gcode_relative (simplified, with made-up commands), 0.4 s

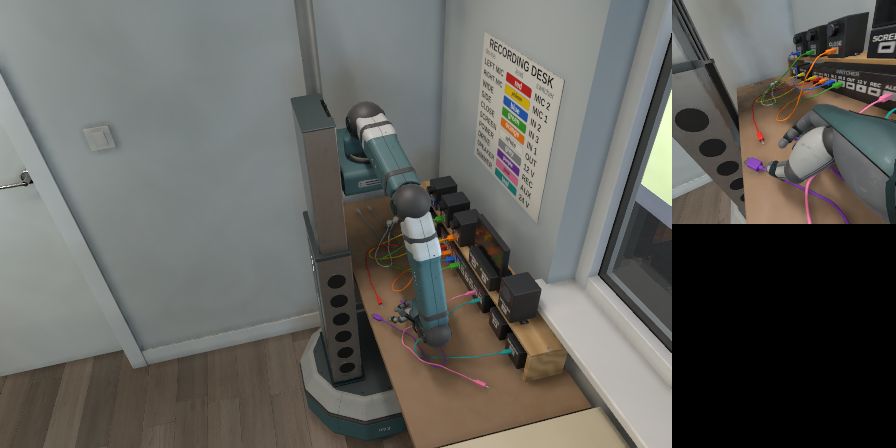R 48 -299 47, -59 52 -62, 66 75 0, 15, tips 15 26 125, 15 68 126, 6 44 74. Base. Camera -247 -1329 1219, 11 79 -60, 97 -20 -9

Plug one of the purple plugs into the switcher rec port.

G91 G1 X-25.9 Y21.0 Z-15.4 A0.0 B0.0 C-5.2 S11.8
M100 (thumb) -0.2 1.8 0.0
M100 (index) 0.1 -2.2 0.0
